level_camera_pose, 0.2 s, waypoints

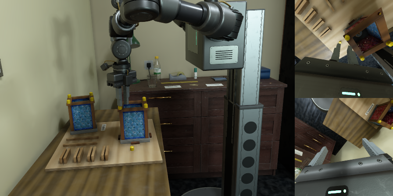R -139 92 1443, 0 100 0, -66 0 -75, 110. L -109 290 1001, -3 100 3, 72 0 70, 22. Base. Camera 488, -1 27 96, 100 5 0
R465523611500600500434500425110 L473572500497600503572500570022 B500500500

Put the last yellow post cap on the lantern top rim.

R465523610500600500434500425110 L478580493491599509572500570032
